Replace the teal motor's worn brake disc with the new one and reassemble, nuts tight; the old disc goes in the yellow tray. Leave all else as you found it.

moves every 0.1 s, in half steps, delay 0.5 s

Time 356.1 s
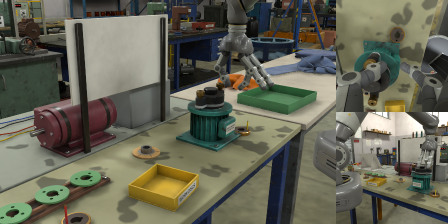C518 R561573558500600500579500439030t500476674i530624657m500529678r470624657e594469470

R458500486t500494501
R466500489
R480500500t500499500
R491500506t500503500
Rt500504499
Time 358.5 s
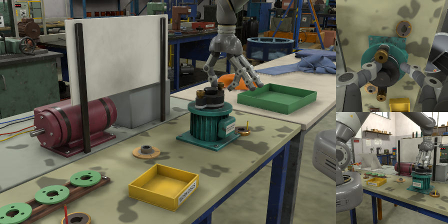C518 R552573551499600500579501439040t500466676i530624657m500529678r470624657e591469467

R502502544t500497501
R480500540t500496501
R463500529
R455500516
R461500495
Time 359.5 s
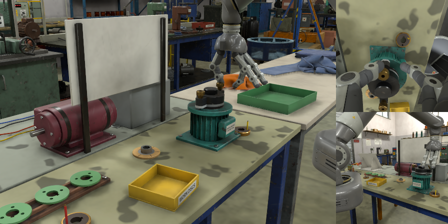C518 R554574563500600500579500439036t500470676i530624657m500529678r470624657e589475475

hold
hold
Rt500505500m500496500
Rt500506500m500495500
Rm500495500
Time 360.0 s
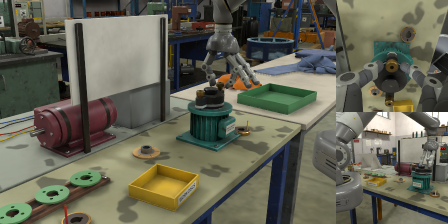C518 R549573561500600500579500439037t500469676i530624657m500529678r470624657e587475475

Rt500501500m500499500
Rt500508497i500497502m500489496r500497503
Rt500515495i500493506m500478492r500494505
R500500500500492500500t500519493i500493506m500472489r500493506
R500498500500454500500i500492506m500473489r500492506
R500498500500414500500i500492506m500475490r500492506
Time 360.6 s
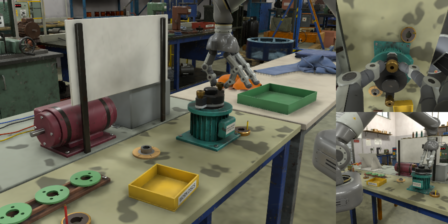C518 R549573561500600500579500439027t500474676i530624657m500524678r470624657e587475475

R500498500500396500500t500515495i500492506m500477491r500492506
R500498500500392500500t500514495i500492505m500479492r500492505
R500498500500394500500t500513496i500492505m500480493r500492505
R502498501500398500500t500512496i500492505m500482493r500492505
R502498501500398500500t500511496i500492505m500483494r500492505
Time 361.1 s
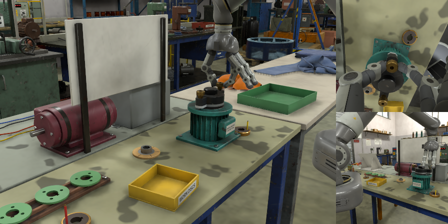C518 R549573561500600500595500469022t500476675i530615665m500521677r470615664e590475476

R500498500500398500500t500510496i500492504m500484494r500492505
R500498500499398502500t500510497m500485495r500492504
R500498500499398502500m500486495
R500498500500398500500i500496502
R500498500500398500500t500510497r500497501
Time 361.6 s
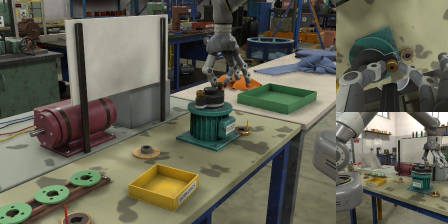C518 R549573561500600500570500572022t500476675i530602673m500522677r470603673e596474479

R500498500500398500500t500509497i500497501
R500498500500398500500m500487496
R500498500500398500500
R500498500500398500500e524504518
R502498501500398500500t500508497m500488496
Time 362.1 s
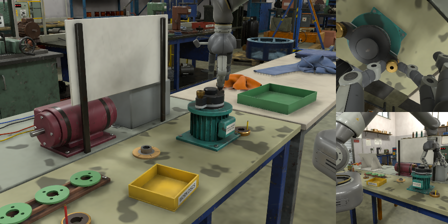C518 R549573561500600500488500599023t500476676i530596676m500522677r470596676e601474483

R502496501500400500500m500489496
R500496500500398500500t500507498m500490497
R500494500500398500500
R500492500500412500500
R500494500500450500500
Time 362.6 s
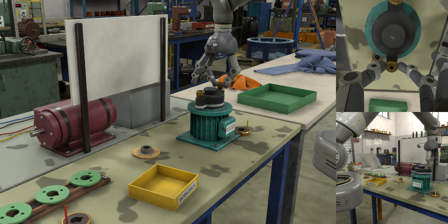C518 R549573561500600500407500536023t500476676i530594676m500522678r470594676e607474487

Rt500506498m500492497
Rt500505498m500493497
Ri500502499m500494498r500502499
Rt500503499m500496499
R500496500500504500500t500501500i500501500m500499500r500501500
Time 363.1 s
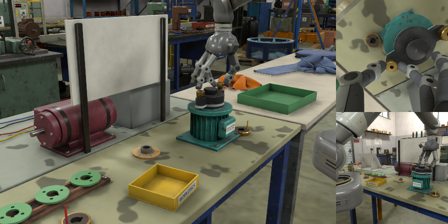C518 R549573561500600500406500466023t500475676i530594676m500522678r470594676e611475489

R499498502500518500500t500499500i500499501m500501500r500499500
R499500502500556500500t500498500m500502500
R500500500500588500500t500496500m500504500
R501500498500600500500t500495500i500503498m500505500r500504499
R501500498500602500500t500495500i500516491r500517491
R500500500500602500500t500497499i500520488r500518490
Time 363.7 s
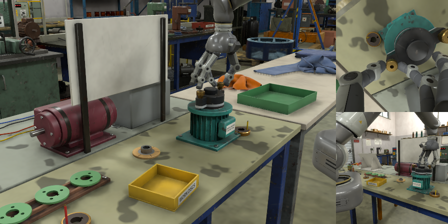C518 R549572561500600500403500478026t500474676i530595676m500523679r470595676e611475489

R500500500500602500500r500516490
R500498500500602500500i500514490r500514490
R503498500500602500500i500510493r500511492
R502500501500602500500i500508494r500509493
R500500503499600502500i500506495r500506495
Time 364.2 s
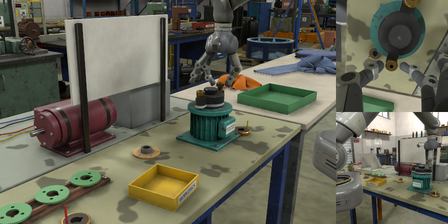C518 R549572561500600500420500560036t500469676i530606670m500528679r470606670e606474486

R500500503499600502500t500501500
R503500502500602500500
R503500500501602498500r500501499
R502500497500600500500
R500500497500600500500
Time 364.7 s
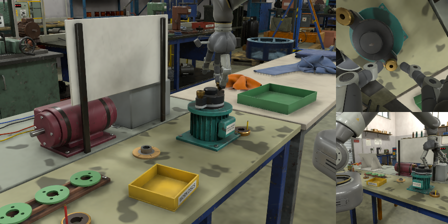C518 R549572562500600500506500600037t500468675i530622659m500529679r470622659e601474482

R500500497500602500500
R497502498500602500500
R498502499500604500500
R500502500500606500500e482504491
R500502500500606500500
